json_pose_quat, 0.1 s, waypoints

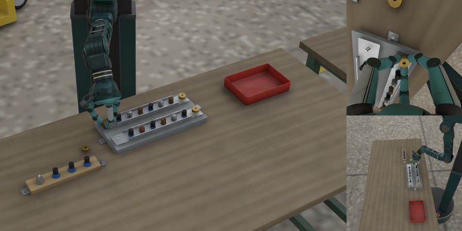R 334 8 43, 0 0 -100, -95 -30 0, 18, tips 0 -17 151, 15 9 151, -16 9 152. Base. Camera 1784 60 1229, -77 9 -63, 8 100 4
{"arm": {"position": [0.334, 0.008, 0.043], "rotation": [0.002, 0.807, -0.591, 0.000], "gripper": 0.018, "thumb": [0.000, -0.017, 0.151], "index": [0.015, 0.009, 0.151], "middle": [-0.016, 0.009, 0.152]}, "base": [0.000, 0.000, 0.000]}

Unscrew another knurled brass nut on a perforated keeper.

{"arm": {"position": [0.335, 0.008, 0.044], "rotation": [0.001, 0.884, -0.468, -0.003], "gripper": 0.003, "thumb": [0.000, -0.002, 0.143], "index": [-0.005, -0.003, 0.139], "middle": [0.005, -0.003, 0.139]}}
